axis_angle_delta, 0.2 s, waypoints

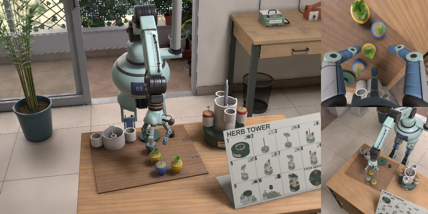R 656 -29 123, 24 -9 -97, 14 -98 13, 73, tips 0 -44 146, 38 23 146, -39 22 147. Base. Camera 2030 -200 1142, -85 12 -52, 16 99 -2

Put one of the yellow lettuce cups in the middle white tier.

position: 0.2 -0.2 -0.9; rotation: -0.91 -0.38 -0.19 0.4; index: 0.0 0.0 0.0; middle: 0.0 0.0 0.0
base: 0.0 0.0 0.0
